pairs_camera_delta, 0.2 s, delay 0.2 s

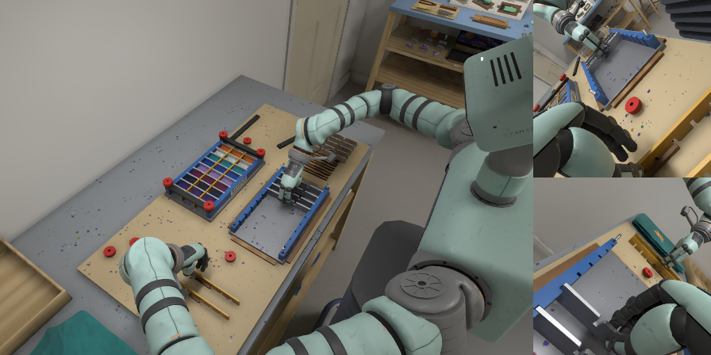R 61 61 946, -6 72 69, -57 54 -62, 0, tips 12 34 105, 20 46 105, 5 47 105. L -163 218 779, -5 67 74, -54 60 -59, 11, tips 12 -27 105, 20 -51 105, 6 -51 105. Base. Camera 784, 5 -68 -73

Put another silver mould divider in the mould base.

R: position x=+0 y=+3 z=+5 rotation rx=+0.1 ry=-0.1 rz=+0.1 thumb thumb_x=+3 thumb_y=+11 thumb_z=-4 index index_x=-1 index_y=-6 index_z=-2 middle middle_x=+0 middle_y=-6 middle_z=-3 | L: position x=+0 y=+0 z=+0 grip=+1 thumb thumb_x=+0 thumb_y=+0 thumb_z=+0 index index_x=+0 index_y=+0 index_z=+0 middle middle_x=+0 middle_y=+0 middle_z=+0 | base forward=+0 left=+0 turn_left=+0.0
